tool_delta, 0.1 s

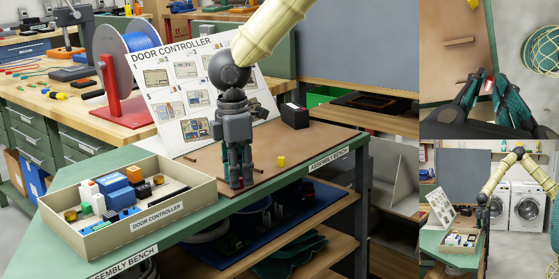R 18 449 965, 0 100 0, 24 0 -97, 26. Camera 487, -3 35 94, 100 10 0

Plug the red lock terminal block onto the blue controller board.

R500500500500500500474
